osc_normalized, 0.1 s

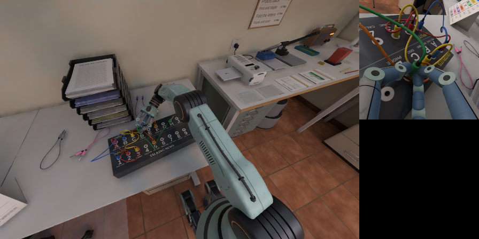R 498 271 823, -54 73 -42, 82 58 -5, 5, tips 0 -22 146, 5 1 146, -5 2 148. Base. Camera 53 184 1394, 58 -21 -79, -34 -94 0

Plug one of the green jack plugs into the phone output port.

[0.000, 0.000, 0.000, 0.000, 0.000, 0.000, 0.86, 0.000, -0.030, 0.019, 0.061, 0.036, 0.049, -0.062, 0.031, 0.044, 0.000, 0.000, 0.000]
